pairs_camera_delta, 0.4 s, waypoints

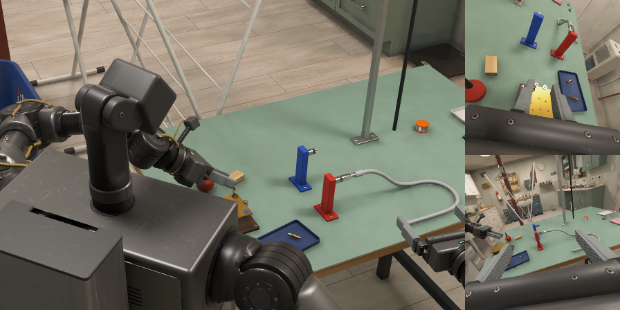R 370 117 1440, -28 -51 81, 96 -15 24, 110. L -14 54 1723, 79 34 51, 40 34 -85, 30. Camera 1149, 2 -81 -58

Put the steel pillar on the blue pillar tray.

R: position x=-2 y=-3 z=+3 rotation rx=-0.2 ry=+0.1 rz=-0.1 | L: position x=-14 y=+5 z=+20 rotation rx=+11.4 ry=+8.7 rz=+9.7
